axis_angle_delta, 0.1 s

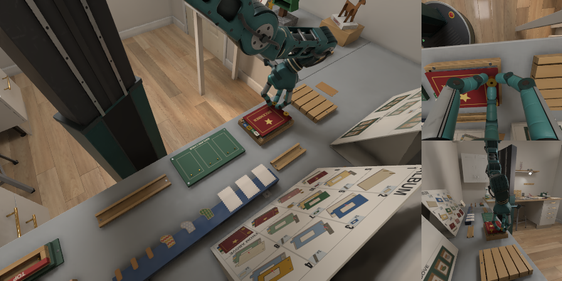R 311 364 58, 0 0 -100, 88 47 0, 17, tips 0 -17 152, 15 8 153, -15 9 152. Base. Camera 367 -233 607, -28 50 -82, 88 47 -1

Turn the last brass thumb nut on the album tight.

gripper: 0.2; thumb: 0.0 0.3 0.0; index: -0.4 -0.2 -0.1; middle: 0.3 -0.1 -0.1
base: 0.0 0.0 0.0
